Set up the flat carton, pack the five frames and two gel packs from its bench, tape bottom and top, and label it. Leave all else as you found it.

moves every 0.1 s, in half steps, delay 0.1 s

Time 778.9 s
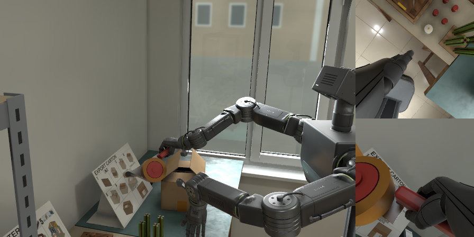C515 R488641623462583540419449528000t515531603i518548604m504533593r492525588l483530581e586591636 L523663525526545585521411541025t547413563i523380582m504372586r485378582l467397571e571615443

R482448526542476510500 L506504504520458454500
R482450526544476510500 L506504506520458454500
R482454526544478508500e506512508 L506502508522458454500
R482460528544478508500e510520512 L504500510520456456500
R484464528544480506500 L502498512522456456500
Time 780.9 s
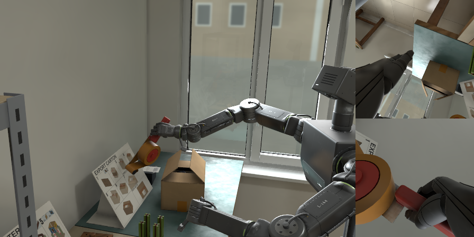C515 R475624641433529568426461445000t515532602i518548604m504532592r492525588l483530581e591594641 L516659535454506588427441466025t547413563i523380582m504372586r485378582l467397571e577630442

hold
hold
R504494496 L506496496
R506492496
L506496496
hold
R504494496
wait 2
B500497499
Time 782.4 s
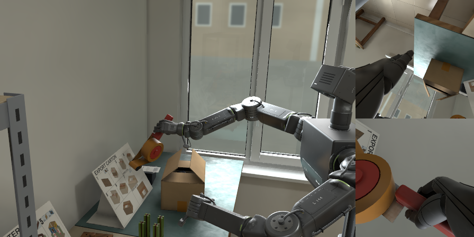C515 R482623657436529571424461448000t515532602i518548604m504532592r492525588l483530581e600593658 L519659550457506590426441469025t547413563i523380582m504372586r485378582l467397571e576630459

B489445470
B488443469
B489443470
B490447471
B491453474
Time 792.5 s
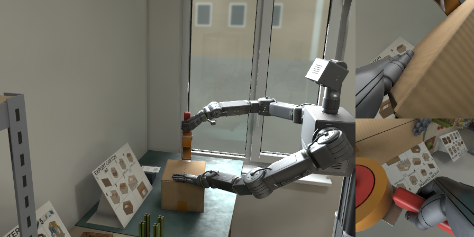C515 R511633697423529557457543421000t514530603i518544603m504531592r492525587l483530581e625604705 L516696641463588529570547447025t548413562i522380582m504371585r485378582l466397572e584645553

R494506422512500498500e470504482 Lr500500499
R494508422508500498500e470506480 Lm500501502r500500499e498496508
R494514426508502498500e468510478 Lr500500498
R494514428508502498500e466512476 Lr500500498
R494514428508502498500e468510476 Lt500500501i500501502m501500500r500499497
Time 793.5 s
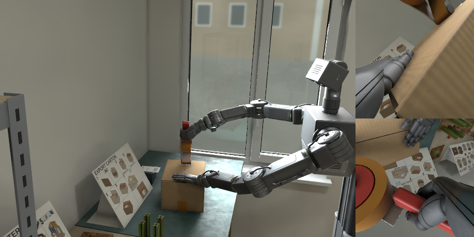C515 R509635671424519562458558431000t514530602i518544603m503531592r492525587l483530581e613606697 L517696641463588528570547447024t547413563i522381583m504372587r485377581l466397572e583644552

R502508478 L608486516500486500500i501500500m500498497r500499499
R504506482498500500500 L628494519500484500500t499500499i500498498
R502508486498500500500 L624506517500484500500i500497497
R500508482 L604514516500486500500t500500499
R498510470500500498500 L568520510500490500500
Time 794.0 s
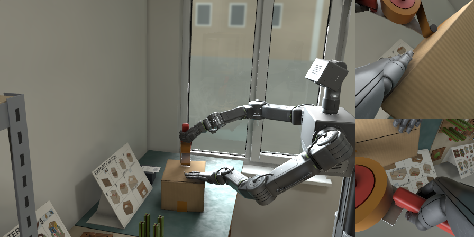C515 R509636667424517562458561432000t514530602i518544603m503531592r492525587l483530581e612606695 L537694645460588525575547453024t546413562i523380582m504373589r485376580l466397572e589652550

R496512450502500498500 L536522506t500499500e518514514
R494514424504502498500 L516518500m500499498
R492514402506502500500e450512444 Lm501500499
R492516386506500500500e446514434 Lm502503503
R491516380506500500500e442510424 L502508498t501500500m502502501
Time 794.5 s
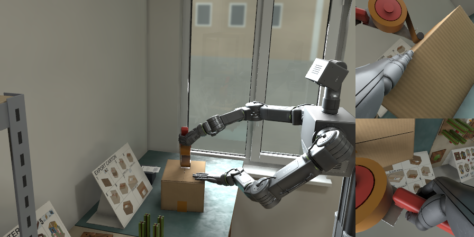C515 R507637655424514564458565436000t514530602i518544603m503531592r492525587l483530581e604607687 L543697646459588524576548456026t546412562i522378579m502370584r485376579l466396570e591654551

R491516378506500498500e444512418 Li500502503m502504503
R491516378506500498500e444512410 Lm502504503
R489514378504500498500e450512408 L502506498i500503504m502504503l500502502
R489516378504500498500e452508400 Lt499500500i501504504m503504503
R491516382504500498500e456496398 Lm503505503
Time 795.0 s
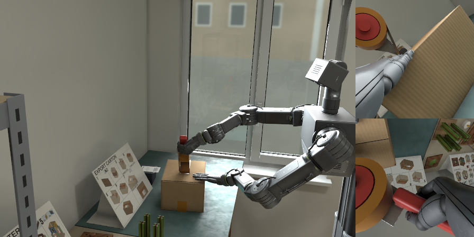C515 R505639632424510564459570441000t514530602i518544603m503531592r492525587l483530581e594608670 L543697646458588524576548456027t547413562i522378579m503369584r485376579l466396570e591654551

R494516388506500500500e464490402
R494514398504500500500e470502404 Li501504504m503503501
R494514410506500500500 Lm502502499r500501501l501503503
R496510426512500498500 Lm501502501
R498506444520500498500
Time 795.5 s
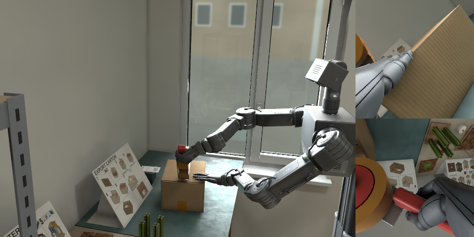C515 R503641612424505565459574447000t514530602i518544603m503531592r492525587l483530581e588608652 L543697646459588524576548456026t546413562i522378579m505371582r485376579l466396570e591654551

R500500462528500496500 Lm500502503r500502502
R502494478534500496500 Li501504505r500503503l500503503
R502490488538500496500 Lm499502504r500503504
R502490488538500496500r500496495 Lr500504504
R502496480530500498500t498519491i499488495r501495494 Li501505506m499502504l500503504
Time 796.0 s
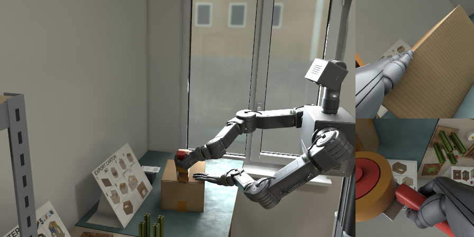C515 R503641606424493565461585463000t517536601i518548604m504531592r492524587l483529581e587607641 L543697646459588524576548456026t546413562i523378579m505371583r485377580l466396570e591654551

R500504472520500498500t497517492i499486495r501494493 Li501506507
R500512472r501495494 Lm499503504r500504504
R500516476 Lr499503503l501503504
R502512486t496516493m499495495r500496495l503498498 Lm499503504
hold
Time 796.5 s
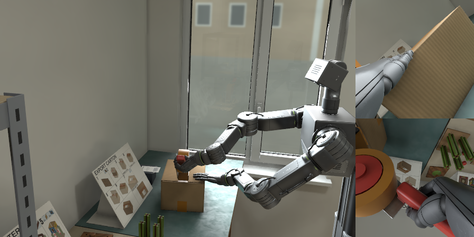C515 R502642601424487564462588473000t517536601i518549604m503531591r493523585l483529581e587609634 L543697646458588524576548456025t546413562i522379581m504371584r485378581l466397571e591654551

Lm499503504r500502503
hold
hold
Lr500504504
R502498502504500500500
R502498504 Lm498503504r500504504
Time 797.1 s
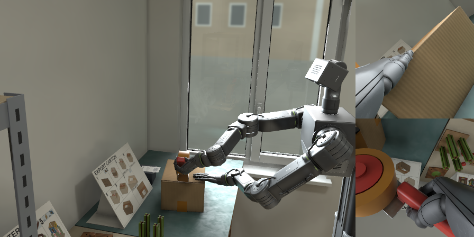C515 R502643600424487564462588473000t516536601i518549604m503531591r492523585l483529581e587609634 L543697646458587524576548456025t546413562i522379581m504371585r485378581l467397572e591654551

R502500506 Lr500504505
hold
Lm499505505
Lm499506506
Ll500503502
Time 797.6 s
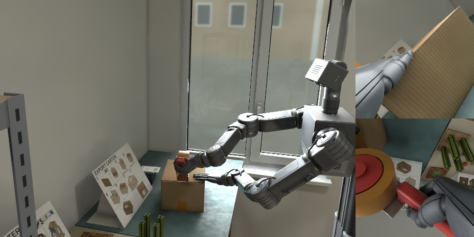C515 R502643601424486564461588473000t516536601i518548604m503531591r492523585l483529581e587609634 L543697646458587524575549456025t546413562i522379581m503371586r485378582l467397572e591654551

Li501505505m499503503r501503504
Ll500502501
R502500498502500498500 Lr501504504
R502506490504498496500 Li501506505r501506506l500501501
R502516480506496494500
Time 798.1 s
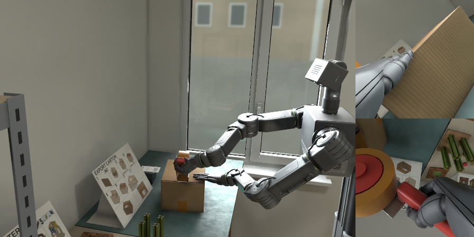C515 R502644601424486564462589474000t516536601i518548604m503531591r492523585l483529581e587610633 L543697646458587524575549456025t546413562i522379581m503371585r485378582l466397571e591654551

R500526470508494492500 Li501506506r501504503
R500534466508494490500 Li501507507r500503503l500501501
R502536474508494492500 Li501506506
R502530488508494492500 Li501506507r501504504l501500501
R504514506510496494500 Lr501504504
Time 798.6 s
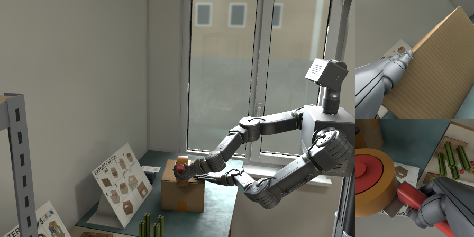C515 R502650595421488560467591476000t516536601i518549604m503531591r492523585l483529581e589613627 L543697646458587524576549456025t546413562i523379581m503371585r485378581l466397571e591654551

R504500516512498496500 Lm499504504
R504490520512500498500 Lr500504505l500502503
R504488518 Li500506506
hold
R502494510506500498500
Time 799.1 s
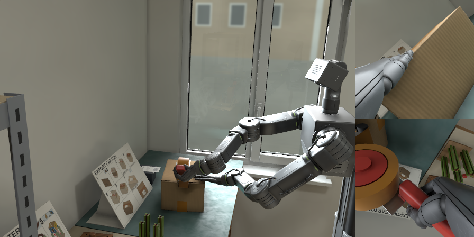C515 R502650597420486559468593480000t516538601i518550604m503530590r492523585l483528580e588613629 L543697646458587524575549456025t546413562i523380581m504371585r485378582l467397572e591654551

Ll500502502
Lr500504504
hold
Ll500501501
R504498504508498498500 Lm500504504
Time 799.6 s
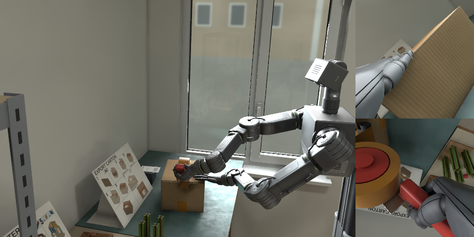C515 R502650598420486559469593480000t516538600i518550604m503530590r492522585l483528580e588612629 L543697646458587524575549456025t546413562i523380581m504371585r485378582l467397572e591654551

R502498504520490494500e500510500
R500498504528486490500 Lm500504505
R500498504526488490500
Rm499495495l503497497 Ll500501501
Rm499495494l504497496
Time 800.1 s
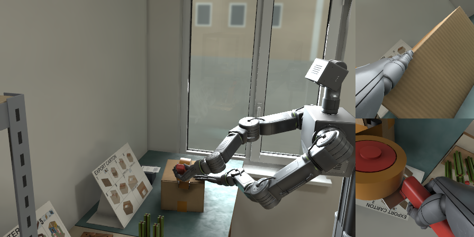C515 R501650598416483552473596489000t517539600i518550605m503529589r493522584l483527580e588613630 L543697646458587524575549456025t546413562i523380581m504371586r485378582l466397572e591654551

Rl504496495 Lm499503504
Rm500495494l504496495 Ll500502501
Rt495512494i499484494m500495494l504496494 Lm499503503
R502496504506498498500r500497496 Lm499504504
R500496502512492492500 Ll500501500
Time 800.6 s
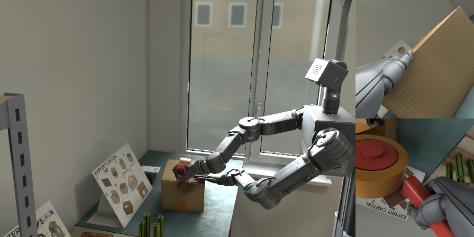C515 R501650598416483552474596490000t517539600i517550604m503528586r493521583l484526578e588613630 L543697646458587525575549456025t546413562i522380581m503371586r485379582l466398571e591654551

R498494500518488488500 Lr501503504l500500499
R496494500524484484500 Lm500503503l500499499
R496492502524484486500 Ll500498499
R498494504 Lm500503502r501505504l500500501
R500494502512494494500m500497496r500498498l504498497 Lm499503502r501505505
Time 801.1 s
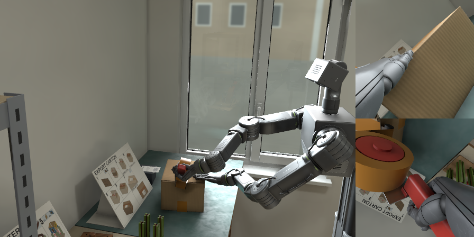C515 R500649597411484542482598498000t517540600i516549604m503525584r493519580l485523574e588612631 L543697646458587525575549456025t546413562i523380582m504371586r485378582l466396570e591654551

Rm500497495r500497496l503499497 Lm499503502r501504504
Rm500496494r500497494l503499498 Lm500503502r500503503
Rm500496494r500497493l504499497 Li500505505m500502501
Rr500497494l504498496 Lm500502500l500499500
R504498504504500496500m500497495l504498495 Lm499501499r500503503
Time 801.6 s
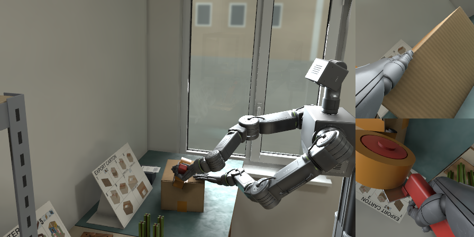C515 R500649597410484541483599500000t517539600i516548604m504524581r493516576l485521571e588611630 L543697646458587525575549456025t546413562i523380581m504371586r485378582l466397571e591654551

R502496506504498492500 Lm499501498l500501501
R502494508506494484500 Lm499502500l500501501
R500490510508492478500 Lm500498497
R500488514508490472500 Lm500501501l500501501
R500488516510490468500 Li500506507m500501502
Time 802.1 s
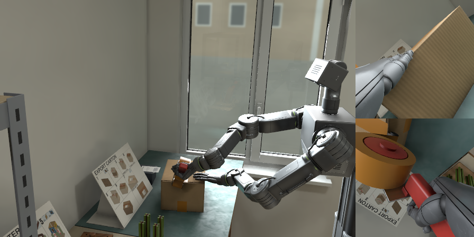C515 R500649598408492538492600501000t517539600i516548604m504523579r493515574l486520569e587610633 L543697646458588524576548456026t546413562i523379580m503370582r485378581l466396570e591654551

R500488518510490468500m500497495r500498495 Lm500499501
R500488516510492472500m500496494r500497494 Lm501501503r500504505
R500490514510492478500m501496493r500497493 Ll500502502
Li500506506m500502502
Rt493511495m501497494r500498493 Lm500501502r500505505
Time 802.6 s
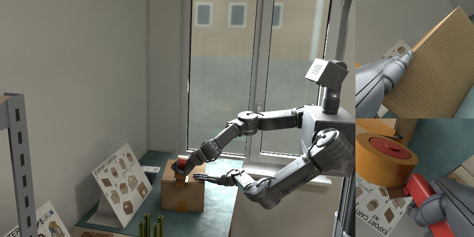C515 R499647599406507532508600503000t518539600i515549604m504522577r494514572l486519568e587607635 L543697646458587524576548456026t546413562i523379581m504370584r485378581l467397571e591654551

Lm500501502l500502502
Li500507507l500502503
hold
Lm500502502
R504500510 Li499507507l500501502
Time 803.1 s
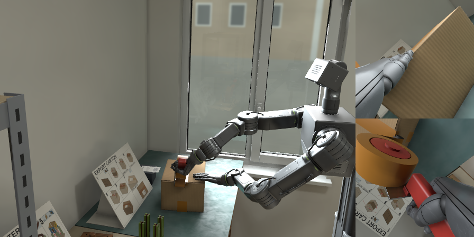C515 R499647599406508532509600502000t518539600i515549604m505522576r494514571l486519568e587607635 L543697646458587524575549456025t546413562i523379581m503370585r485378582l467397572e591654551

R504510512 Ll500501501
R504522512508500498500 Ll500502502
R504534516506500498500
R504542518504500498500r500498493 Lr500504505l500501501
R504538526500500498500r500497492
R506526536494498500500r500497491 Lm501502502
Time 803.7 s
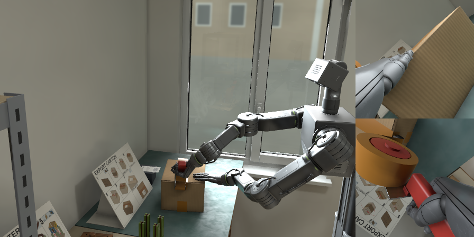C515 R499653600406509532509600500000t518539600i515548604m505522576r494514570l486519568e587610636 L543697646458587524575549456025t546413562i523380581m503371585r485378582l467397572e591654551

R506504552482498500500 Lr499503504l500501500
R508486564474498502500 Lr499505505
R508474564474498502500 Li499506506l499501500
R508474556480498502500 Lr500506506l499501499
R506484540 Lr500504504l500501499
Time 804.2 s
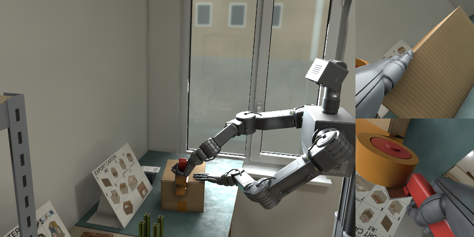C515 R500652608406513530508598481000t518539600i515548604m505522576r494514570l486519568e588610651 L543697646458587524575549456025t546413562i523380582m504371585r485379583l467397573e591654551

R504492528 Lr500503503l500500498
Ll500499497
Lm500502502l499499497
Li499505506l499498496
Ll499498495
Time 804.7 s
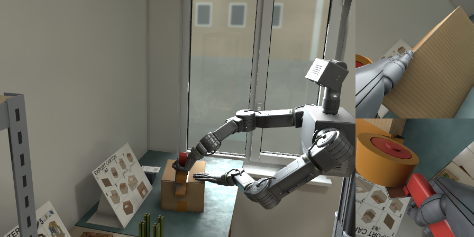C515 R500651610406515529507597475000t518539600i515548604m505522576r494514570l486519568e589609654 L543697645458587524575549456025t546413562i523380581m504371585r485378582l467397572e591654551

R502500508 Lm500502503r499504503l499498495
R502494496 Lm500503504l499498495
R500482480 Li499507507m500503504r499504504l500498497
R498466464 L500504500r500503503l500500499
R498448452 L502498498
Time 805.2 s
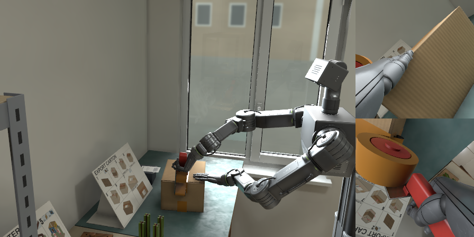C515 R500650609406514530507597476000t518539600i515548604m505522576r494514570l486519568e588609652 L543697646458587525575549456025t546413562i522379581m503370585r484378581l466395570e591654551

R500428456 L502486498i500506506m501502503r500503504
R500412464m501497494 L500472498l500499499
R502396476m501497493 L500460500i501505505m501503503r500502503l500499499
R504394486506498498500m501497492 L502450498i501503503m500500499r501500500
R508412494510492494500 L510450496502502498500i501497497m500499498r501498498l500499499
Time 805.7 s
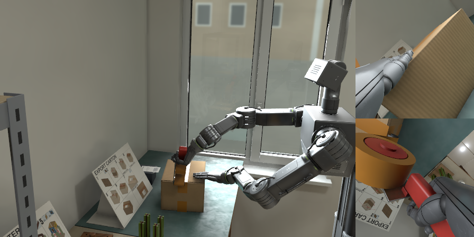C515 R499635602405514529508597479000t517539600i516547604m505522575r494514569l486519567e587600646 L543693646459588524576547456021t546413562i522385587m504374589r485381585l466396571e590653550

R510442500518484490500t495512494m501496492e504450500 L518454492504504496500i500495495m500497497r501497497
R512480508526474484500m501496491e504460510 L524462488508506494500i500495495r500498498e486492470
R514510516534468480500e506476516 L530468486510508492500
R518528520538462478500e504490520 L534474484510508490500m500500499
R520536522540460476500r500497492e504496520 L536480482510508488500m500499498
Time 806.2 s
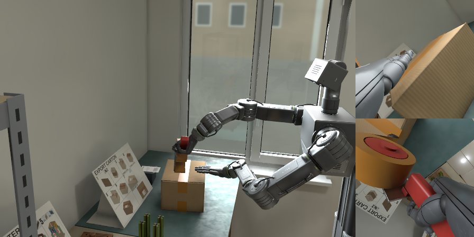C515 R500628602403518518517598494000t517539600i516547604m505521574r494513569l486519567e587594648 L547685644463588529576546455025t546413562i523380582m504371586r485378582l466395570e588652544

R520540522540460476500r500497491 L536484482510508488500
R522544524540460476500 L538486482510508488500m500499498
R522546524540460476500 L536490482510508490500
R522544524538460476500m501497491 L534494484510508490500
R518538522534466480500m502497490 L530496488508508490500
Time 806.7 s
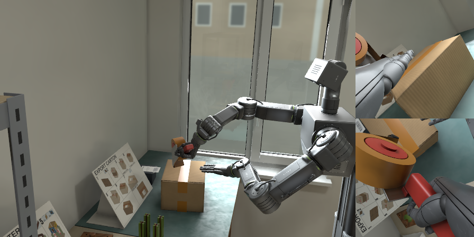C515 R504637606405531497529592526000t517539600i516547604m505521574r494513568l486518567e588594653 L554682641472589536577544454024t546413562i523379582m504373588r485378582l466395570e588653537

R516530516526474484500 L524498490
hold
L508498496502502498500
R504500502506498498500
hold
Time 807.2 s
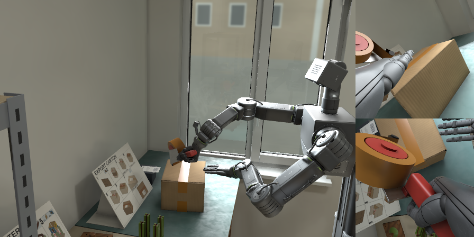C515 R506643609409539488532585541000t517539600i516547604m506521573r494513568l486518567e588594654 L557682640476589540578542453024t546413562i523379582m504373588r485378582l466395570e589654535

hold
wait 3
R506496498 L504500502
hold
hold
hold
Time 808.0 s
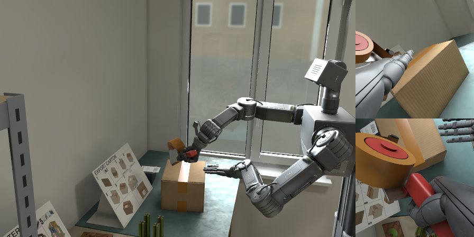C515 R506643608409540489532585542000t517539600i516547604m506521573r494513568l486518567e588594654 L557682640477588540578542453024t546413562i523379582m504373588r485378582l466395570e589654535

R504496500
hold
L502498500
hold
B504505507
B511516521
B519526534
R494502484504500500500 B521529537
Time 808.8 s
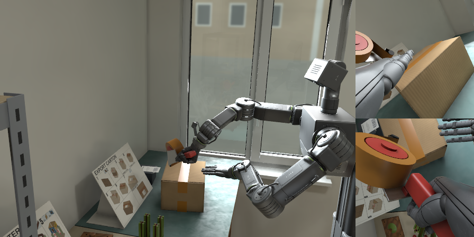C515 R501642597410539484529585543000t517539600i516547604m506521573r494513568l486518567e579595644 L550682631474589538580542457024t546413562i523379582m504373588r485378582l466395570e586654526

B516522528
hold
R518486518
hold
hold
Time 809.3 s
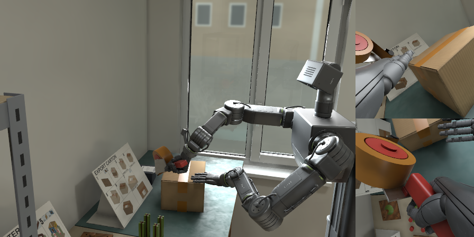C515 R495642583410539479527586544000t517539600i516547604m506521573r494513568l486518567e572594637 L543682619472588538582542461024t546413562i523379581m504373588r485378582l466395570e584654518

hold
hold
hold
hold
hold
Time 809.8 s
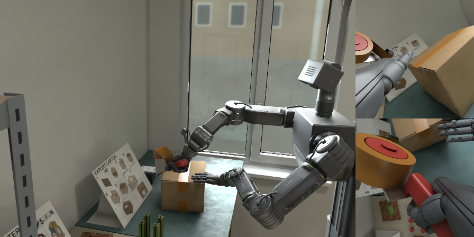C515 R494643581411540479527585545000t517539600i516547604m506521573r494513568l486518567e572594636 L542682618473588538582542461024t546413562i523379581m504373588r485378582l466395570e584654517

hold
hold
L500500498
hold
hold
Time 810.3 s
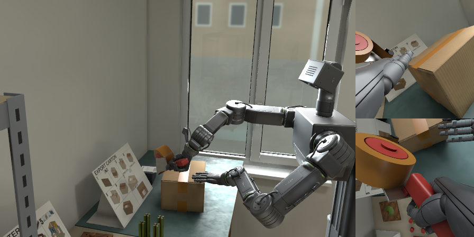C515 R494643582410539479527585545000t517539600i516547604m506521573r494513568l486518567e572594636 L542682618473588538582542461024t546413562i523379582m504373588r485378582l466395570e584654517

R508506508510492496500 L510498500502502498500
R510518516518484492500 L516500500504502496500
R514536524528474488500 L522502496506504492500
R516548528536466484500 L528506492508506490500
R520556530542460482500 L532508490508506490500
